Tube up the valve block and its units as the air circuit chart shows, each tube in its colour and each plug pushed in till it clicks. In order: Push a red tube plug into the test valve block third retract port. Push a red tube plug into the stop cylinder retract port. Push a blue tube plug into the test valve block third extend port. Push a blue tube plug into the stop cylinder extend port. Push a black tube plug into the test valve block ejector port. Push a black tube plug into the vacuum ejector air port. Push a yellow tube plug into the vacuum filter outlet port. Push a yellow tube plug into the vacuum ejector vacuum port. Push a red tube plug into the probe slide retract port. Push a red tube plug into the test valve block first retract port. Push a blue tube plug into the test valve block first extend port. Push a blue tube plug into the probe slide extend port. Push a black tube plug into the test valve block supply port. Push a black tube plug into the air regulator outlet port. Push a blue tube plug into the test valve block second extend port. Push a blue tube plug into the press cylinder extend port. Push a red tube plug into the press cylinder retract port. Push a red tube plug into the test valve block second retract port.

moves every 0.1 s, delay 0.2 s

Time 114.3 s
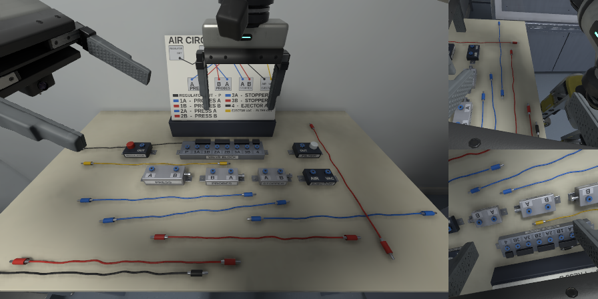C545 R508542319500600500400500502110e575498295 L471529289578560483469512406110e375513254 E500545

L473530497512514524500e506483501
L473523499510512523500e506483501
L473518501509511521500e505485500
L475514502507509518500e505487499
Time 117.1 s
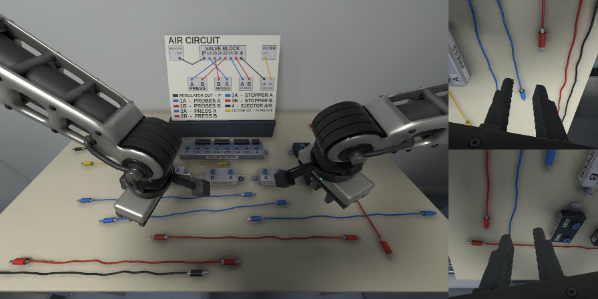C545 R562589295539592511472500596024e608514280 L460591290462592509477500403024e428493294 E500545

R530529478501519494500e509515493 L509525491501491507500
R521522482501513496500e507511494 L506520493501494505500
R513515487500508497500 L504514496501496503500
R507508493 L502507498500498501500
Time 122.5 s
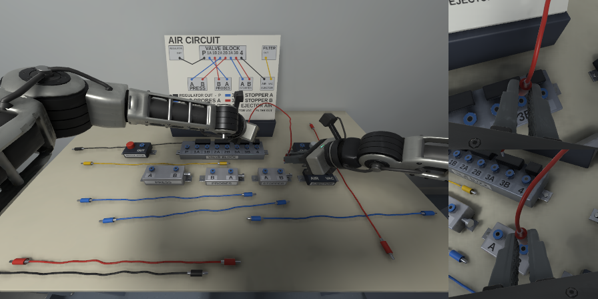C545 R550595334455570555578500563012e625531258 L522594363537570562586500448012e437532306 E500545

R498503498 L501505498
R496507497 L503509497
R496511497 L504512497
R497511497 L503512498500499500500
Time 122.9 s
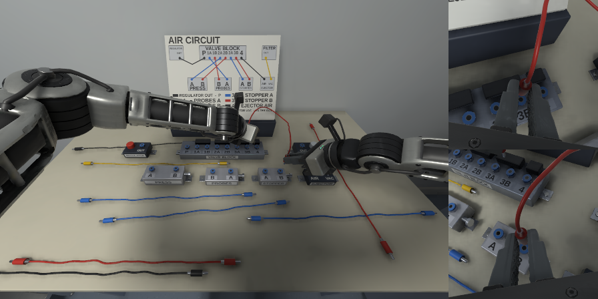C545 R549596333455570555578500563012e624532258 L523596362537570561586500448012e438533306 E500545

R498511498 L501512498
R499511499 L500510499
R500510500 L500509500
R500508500 L500509500
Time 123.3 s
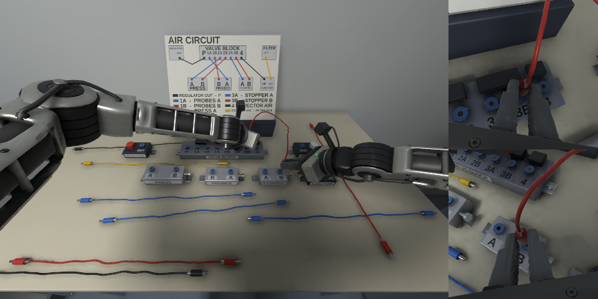C545 R548601332455570555577500563012e624533259 L523601361537570562586500449012e439536306 E500545

R500508500 L500508500
R500508500e497501505 L500509499
R501510500499501499500 L500511499498500501500
R501512499498500498500 L499512499e506500501
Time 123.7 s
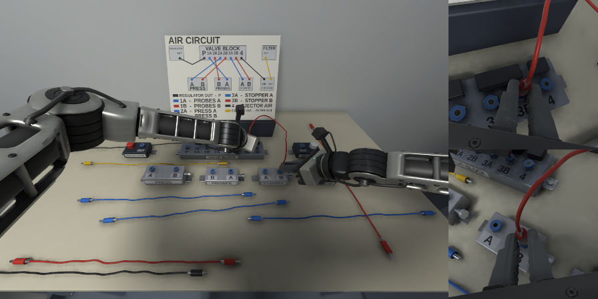C545 R548604333455569556578500563012e624535261 L523604362537569562586500449012e440539306 E500545

R501513499497500498500 L499513498497500502500e504500500
R502515498 L499515498
L499515498496500502500
R502511498
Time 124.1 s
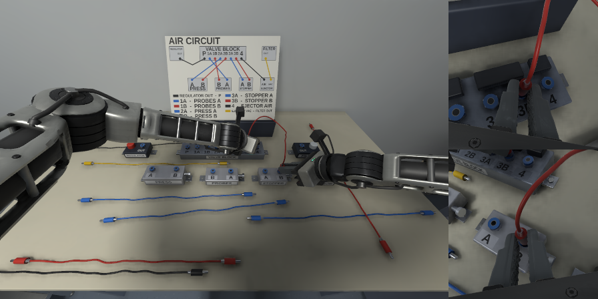C545 R548606333455570556577499563012e623536262 L523606362536570562586500449012e441540307 E500545

R502511498496500498500
hold
hold
R501505499498501499500 L499506498498500501500
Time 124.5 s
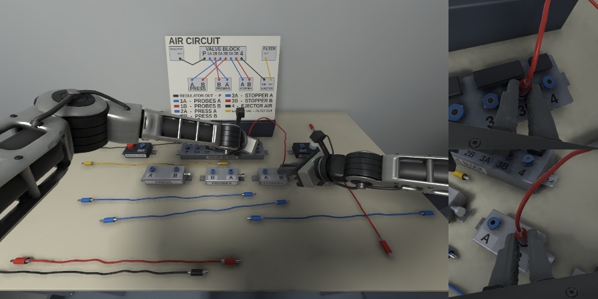C545 R549606333455570556577500563012e623536262 L523606362536570562586500449012e441540307 E500545

R501501499499500500512 L499502499500500500512
R501500499500500500500 L499501499
hold
hold
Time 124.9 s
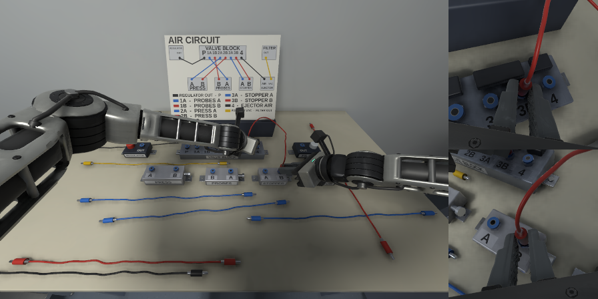C545 R549606332455570556577500563024e623536260 L523606361536570562586500449024e440540306 E500545

R501498499 L500497499
R506487493 L496487493
R512474487 L491475484
R516461481499500499500 L486464476e477474499
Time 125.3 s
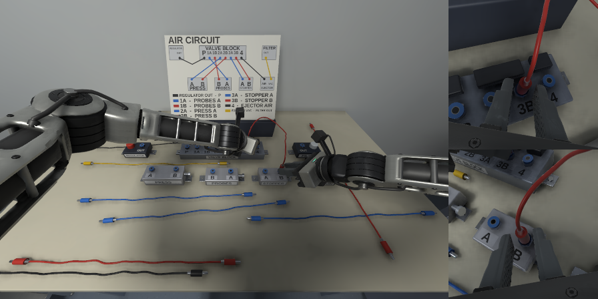C545 R550604331455570556578500563024e624534258 L522604360536570562586500449024e439538306 E500545

R517452479497500497500e507493478 L483459470e474469496
R515446481495500495500e505496481 L480460466e471471493
R511445482492498494500e504493480 L476466463499501501500e470474489
R501456483490494492500e498488502 L465480461493506505500
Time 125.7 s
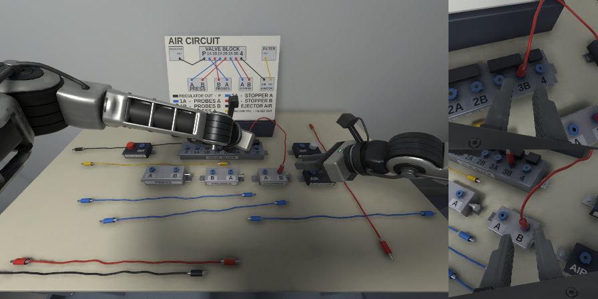C545 R556584323459574553578499563024e629530243 L515588347536570562586500449024e427527305 E500545

R490471484488490489500e494483523 L454495460486512510500
R483489487487487487500e489477536 L448508464481515514500
R480503489487484485500e485476543 L446516467479517516500
R481513490487482483500 L446518468480518518500
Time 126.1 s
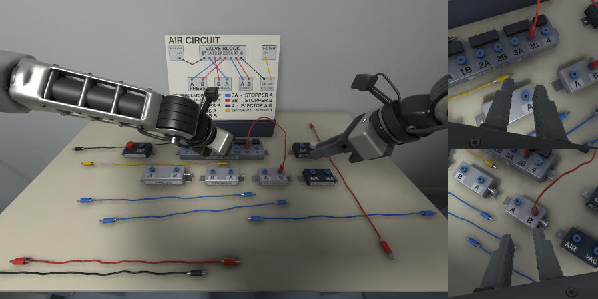C545 R555570316464586537571499571024e628525245 L499582333535581547579502439024e414517299 E500545

R483519490487481482500 L445518469481518519500
R487524491489480480500 L445517470482518520500
R489526492490479479500 L446514472484517521500
R491528494492479478500 L447513474486516522500
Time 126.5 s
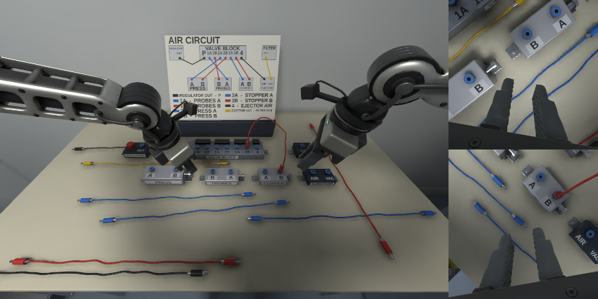C545 R546578311485599508544499590024e616515271 L472591318515598511557501418024e400513289 E500545

R492528495494480477500 L448512475488516522500
R493528495496480476500 L448512476490516522500
R492528496497479477500 L448512477491516522500e496507498
R491527497499481479500 L450513479492515522500e492516498
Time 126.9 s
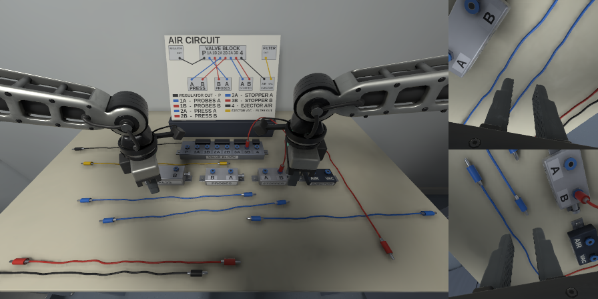C545 R542590309520598498514499599024e596513290 L449596307483598494535501406024e397512287 E500545

R491525498501484481500 L454514481494513520500e491519497
R492520499501488486500 L463513485497510516500e491518496
R494515499501492492500 L475510489498507511500e492517496
R497508499501496496500 L488506494e496508498
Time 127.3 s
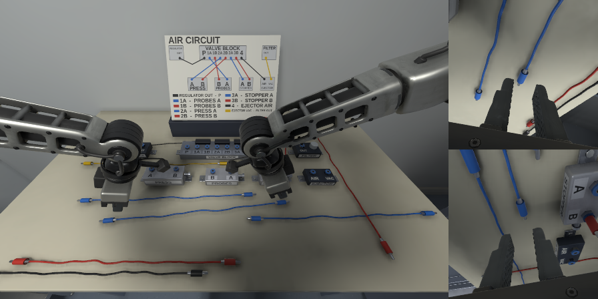C545 R539601308547588505488500599024e576517301 L429601299455589493516500401024e393520285 E500545

Le500502500
hold
hold
R505504501501501496500 L495505500499502506500
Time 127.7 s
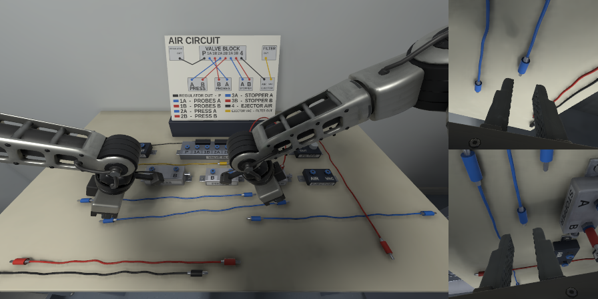C545 R538603308550586507485500599024e572518302 L426603298450587493514500401024e392522284 E500545

R511510502501502490500 L489510499499503511500
R514515503502503487500 L486515499498502514500
R514517503502504486500 L486518499498502515500
R509519502501503489500e479516504 L491519499499502511500
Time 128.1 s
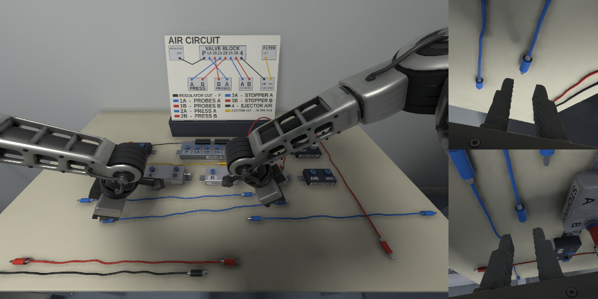C545 R541606308558581507487500599024e569520303 L423606297441581494511500401024e394523287 E500545

R504519500501501494500 L496519499499501506500
R501516500501500497500 L499516499
R500512500 L499512499500500501500
R500506500 L500506500
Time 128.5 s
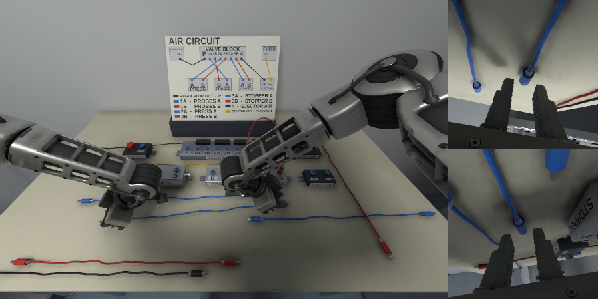C545 R544616309570572506491500600024e560529305 L420616297430571493509499400024e402531294 E500545

hold
hold
R500500500500500500476 L500500500500500500476
hold
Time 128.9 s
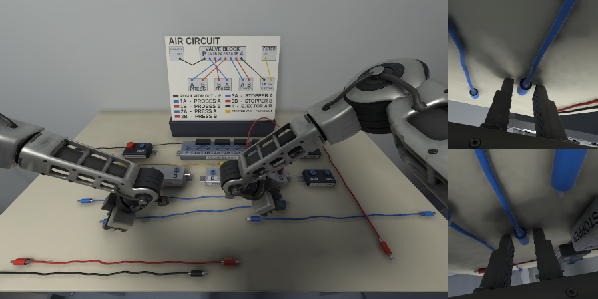C545 R544617309570571507490500600024e560530305 L420617297429571493509500400024e403533294 E500545

hold
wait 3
R496486500500500503500 L504489501500500497500
R491471499499500507500 L509478502501499493500
R488460499499503513500 L518470505502497487500
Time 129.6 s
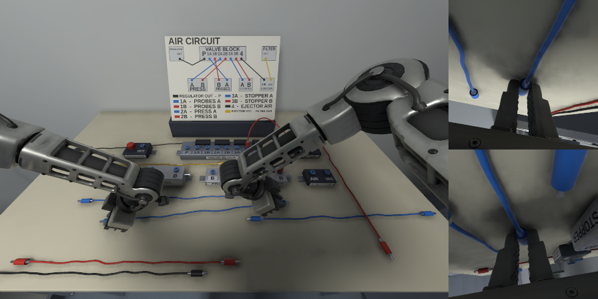C545 R544617309569572506491500600012e561528305 L420617297430571493509500400012e402531294 E500545

R488457500498506518500 L526468509502494482500
R492466502499511522500 L533475516504490478500
R497478504500515524500 L538484522505486476500
R498484507501517525500 L540487525507484476500
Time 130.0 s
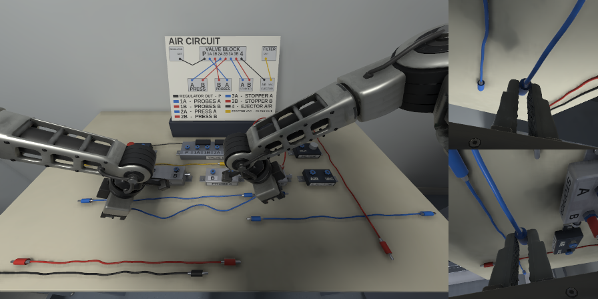C545 R539599309551586502497500600012e576516301 L429604300448585492516500401012e395523288 E500545

R498486508502518525500 L541488526508483476500
R498486508505517525500 L541488527510483476500
R499485508507517525500 L541488529512483477500e496500496
R499486510508517524500e540505468 L542488531513484478500e499501499
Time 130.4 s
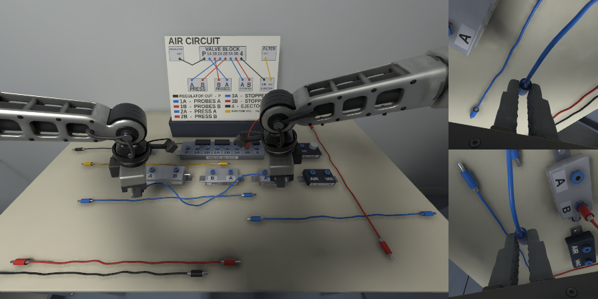C545 R538592312515599496523500597012e597515290 L447598311485599493540500408012e393523285 E500545

R500487512509517523500 L545488533514484479500e502504503
R501488513511517522500 L548489536516484480500e507505508
R502490514512517521500 L550490539517484481500e515505514
R503493515513515519500 L551491540516485483500
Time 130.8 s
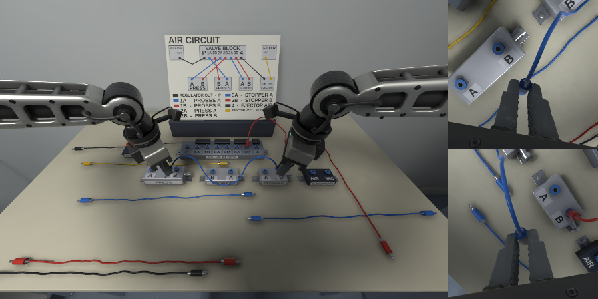C545 R538586316484598509545500589012e610517279 L464592323514599510559500419012e393523286 E500545

R503496515513513517500 L551493541516487485500
R504499514512512515500 L551495540515488488500
R505501514511512513500 L549497538514489490500
R504504514510510510500 L542499534513491492500
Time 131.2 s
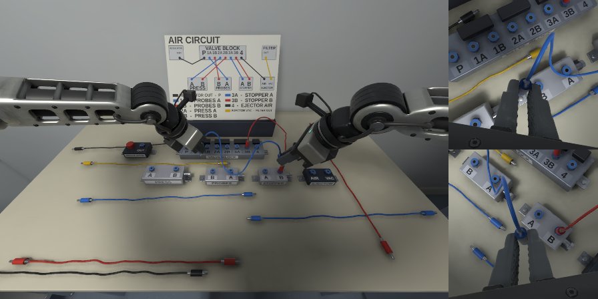C545 R539582323459584536566500575012e622525263 L489588342534585541577500436012e407528296 E500545

R501508513508507507500 L534503530510493493500
R496517513505505505500 L526510526507495495500
R492524514503503503500 L520516522505497498500e525512508
R491524512502502501500 L513516517503498500500
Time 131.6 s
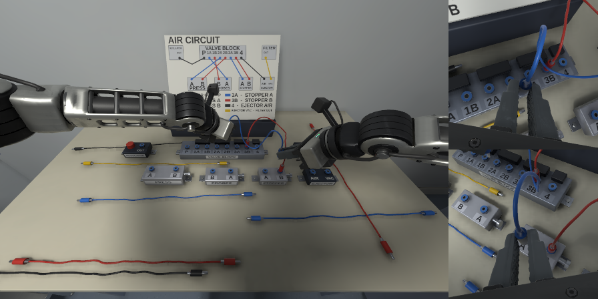C545 R540585329455572553576500565012e623530261 L507588357537573558585499447012e420535303 E500545

R493519509 L507513511
R496511505 L503508505
hold
hold
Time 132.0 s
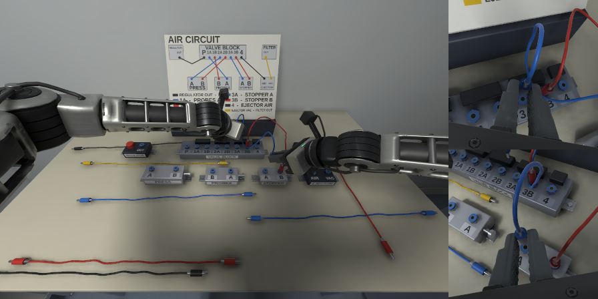C545 R537594334455570556578500563012e620534267 L512593363536570561586500449012e427538304 E500545

hold
hold
R499504498 L502505498
R497508497500500501500e499501502 L505509496
R497511497 L505511496
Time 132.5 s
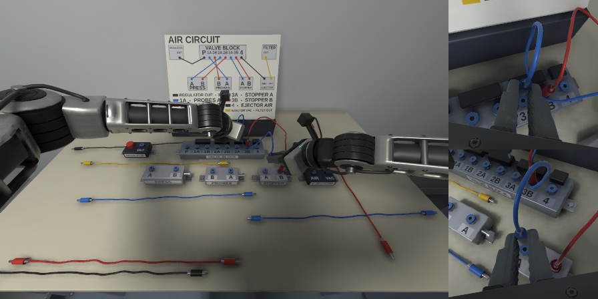C545 R537595334455570556578500563012e620534267 L512594363536570561586500449012e427538304 E500545

R498512498 L504512497
R499512498 L502513498500500499500
R500511499 L500511499
R500510500 L499509500
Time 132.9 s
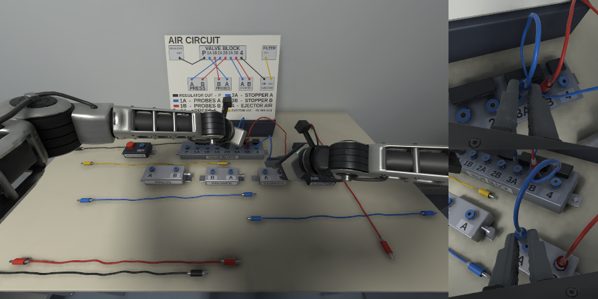C545 R536600333454569556578501563012e619537268 L514600361536570561586500449012e429542304 E500545

R500508500 L500509500
R500508500 L500508500
R500509500 L501509499
R500511500499500499500 L501512499499501501500
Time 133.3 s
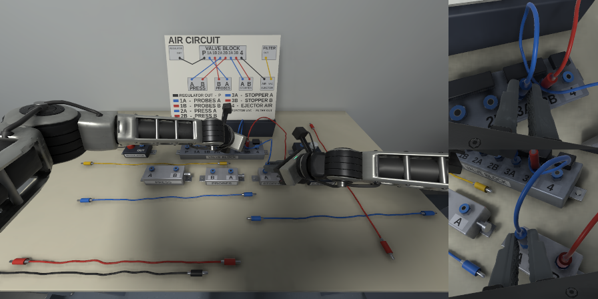C545 R536604333454569556578500563012e619539268 L514603362537570561586500449012e429545304 E500545

R500512499498500498500 L500513499498501501500
R501513499497500498500 L500514498497500501500
R501515499 L500516498496500502500
R501514498 L500515498
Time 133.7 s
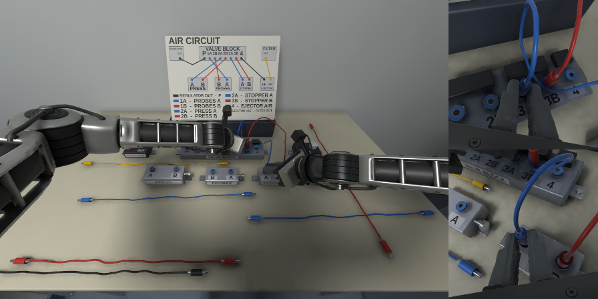C545 R536606333455569557577499563012e619541269 L514605362537569562586500448012e429546304 E500545

hold
R502511498496500498500
hold
hold
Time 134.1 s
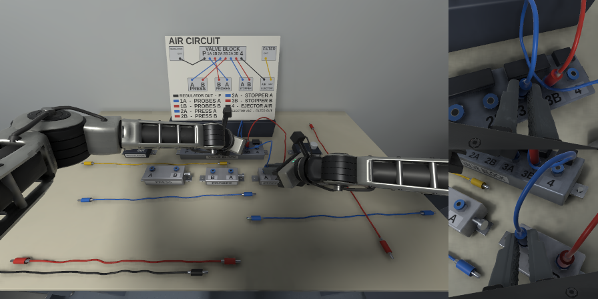C545 R536607333454569556577499563012e619541269 L514606362537570561586500449012e430546304 E500545

R501506499498500499500 L500506499498500501500
R500501499500500500512 L500501499500500500512
R500500500 L500500500
hold
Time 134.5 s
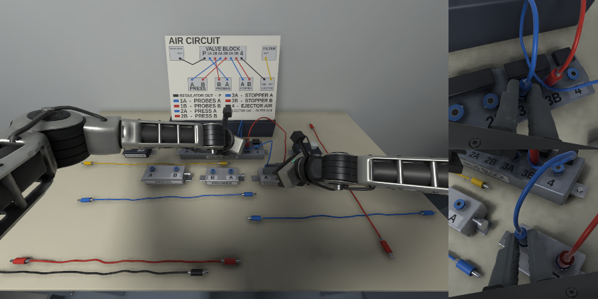C545 R536606333454569556577499564012e619541268 L514606362537570562586500449012e429547304 E500545

R500499500
R501498498 L499498498
R506488493 L496488492e492490500
R512475486 L491475484e483482499
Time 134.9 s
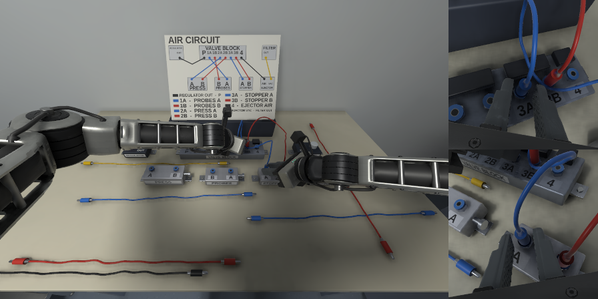C545 R536606332454569556577499564024e619541268 L514606361537570561586500449024e429546303 E500545

R517463480e517476471 L485464476e475478496
R520456477499500499500 L482458469e470475493
R520454477497500498500 L477458464500500499500
R518457479496499497500 L471463462
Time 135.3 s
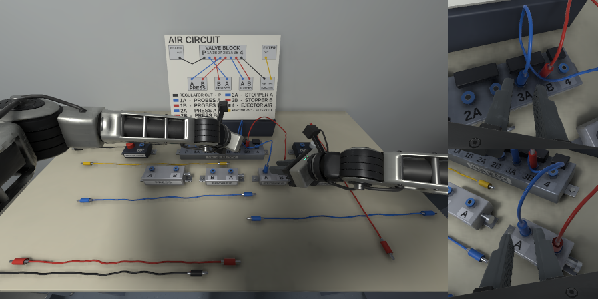C545 R542594326455569556577499563024e625532256 L509594353537570562586500449024e419537302 E500545

R514468484496499497500 L458476468498501501500
R510480489497499497500e502499489 L447490475496502503500e450485467
R507490495497499498500e501501495 L440502481495503504500e450488459
R505497497497500498500e500498497 L438508485494504504500e453492453
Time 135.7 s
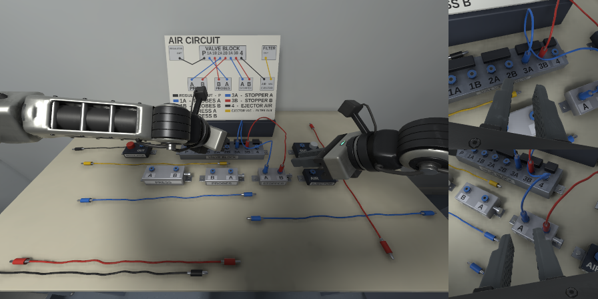C545 R549577317457574552577499564024e629529244 L493580339537571560585500448024e399530292 E500545

R505499499498500498500 L438510487493504504500
R504499499498499498500 L437510488493503504500
R504499499 L437511488494503504500
R504498499498500498500 L438510488494503505500
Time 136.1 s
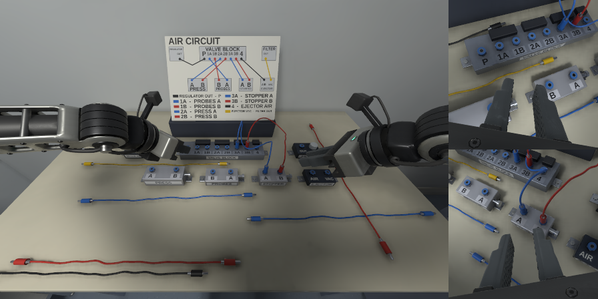C545 R551576316459577549576500565024e629529243 L466584332536578552582500443024e380529270 E500545

R505499499497500498500 L438510488493504506500
R505499499497499498500 L437510488492504506500
R505499498497499497500 L437510487491505507500
R504499498497499497500 L437510486490506508500
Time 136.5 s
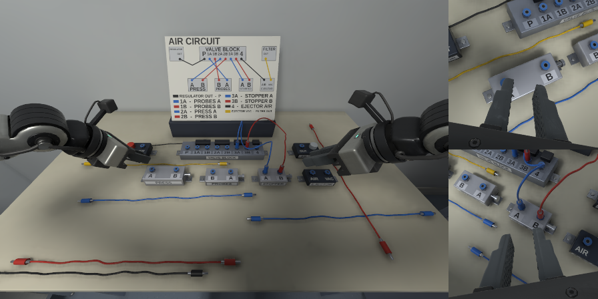C545 R553576315460579546576500565024e629529243 L441588328533584543580500440024e373530254 E500545

R504499499497500497500 L437510486490507509500
R505498498496500496500 L437510486489507510500
R505498498495499496500 L436509486487507512500
R505498498495499496500 L435508486487508514500
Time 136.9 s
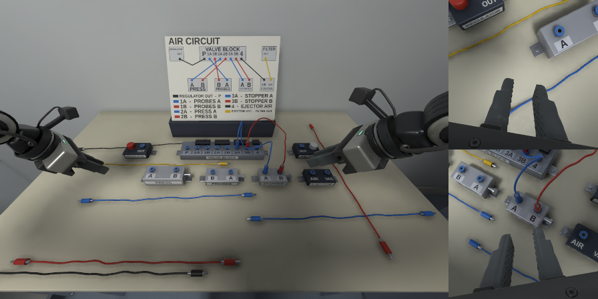C545 R555575315463583542575500566024e629528243 L413592322526592529574500433024e370531241 E500545

R505498498495499495500 L435508486487509515500
R505498498495499495500 L434507486486509516500
R505498498495498495500 L434507487487509517500
R505498498495498495500 L434507487487509517500
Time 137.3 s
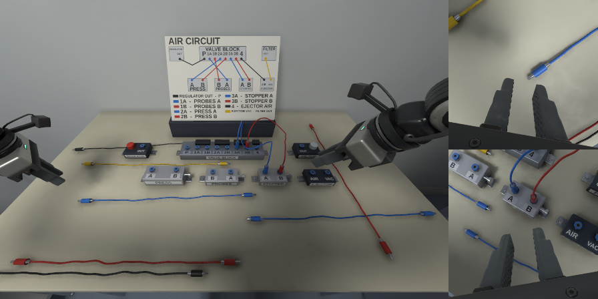C545 R557574313469589534574500567024e628527247 L381596315507600506564500424024e370531242 E500545

R505497498495499495500 L433506488488509518500
R505497497494499495500e497493508 L433506488489509518500
R505499497495499496500e497495505 L434507489490509517500e503498514
R505501498496499496500e498496505 L435508489492508516500
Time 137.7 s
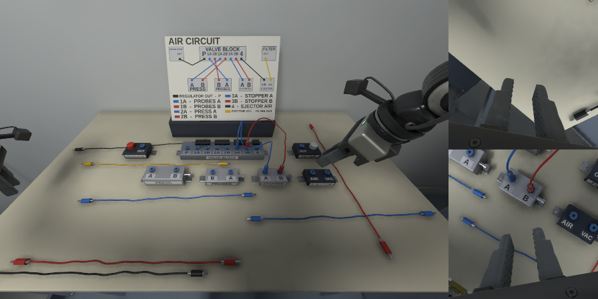C545 R559573313474593527573500569024e627526250 L355598310485598490555499417024e371531245 E500545

R504503498496499496500 L440507491494507513500
R503504499497500497500 L447510492495505511500
R503504499498500498500 L459508496497504509500
R503503499 L472505497498503506500
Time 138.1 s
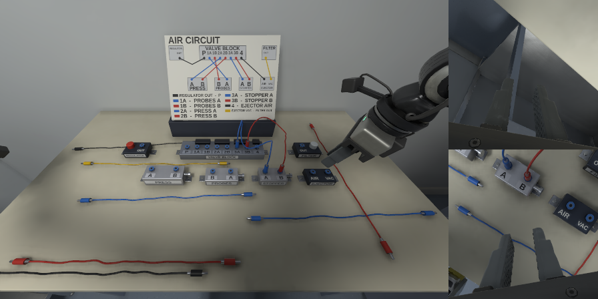C545 R561572311480596520572500570024e626523252 L327601305464591481546499411024e372531251 E500545

L486502500
L496501501500501502500
L500500502
hold
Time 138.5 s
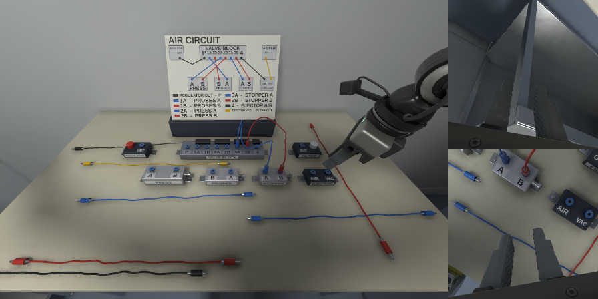C545 R562573311482596519572500570024e626523253 L314604303456587479542500409024e374533256 E500545

hold
hold
B499500496
B499500485
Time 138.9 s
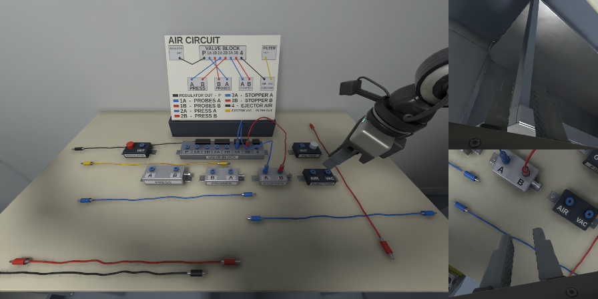C545 R562573311481596519572500570024e626523253 L314604304455587479542500409024e374533256 E500545

B500500469
L501500502 B501500453
R501501500 B500500442
L501500501 B500500435
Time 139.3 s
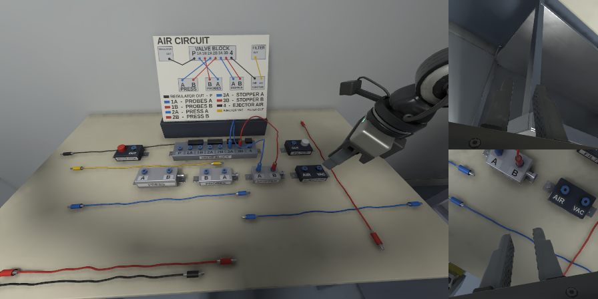C545 R562573311482596519572500570024e626523255 L314604304455587479542500409024e373533254 E500545

R501500499 B500500433
L500500500 B500500435
B500500441
B500500452
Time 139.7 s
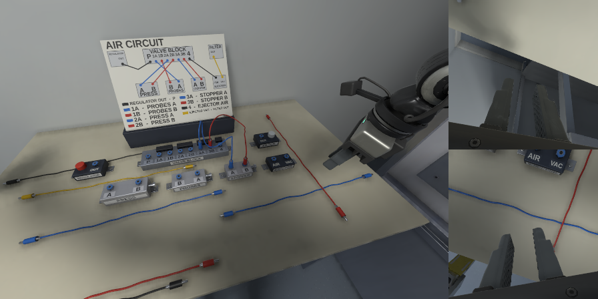C545 R563574311481596519572500570024e626523252 L314604304455587479542500409024e374533256 E500545

B500500466
R499500500 L499500499 B500500481
L499500498
R499500501 L499500498
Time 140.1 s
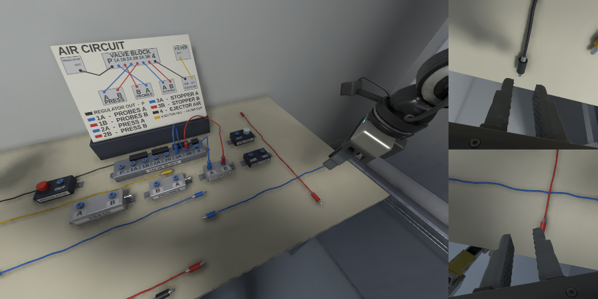C545 R562574311481596519572500570024e626523253 L314604304455587479542500409024e373533256 E500545

hold
hold
R500500500
hold
